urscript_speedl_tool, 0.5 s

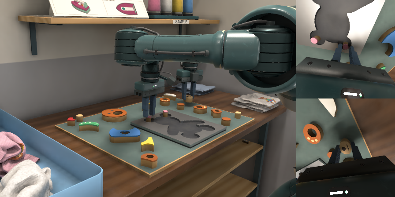R 189 348 1265, 0 100 0, 88 0 47, 33. L 14 349 1024, 0 100 0, -70 0 -72, 23. Base. Camera 401, 1 28 96, 100 -3 0

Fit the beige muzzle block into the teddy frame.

speedl(in_tool([-0.091, -0.108, -0.033, 0.00, 0.00, 0.73]), a=5) # right
rq_move(185) # right
speedl(in_tool([0.105, 0.107, -0.022, 0.00, -0.01, -0.16]), a=5) # left
rq_move(142) # left
set_base([0.000, 0.000, 0.000])
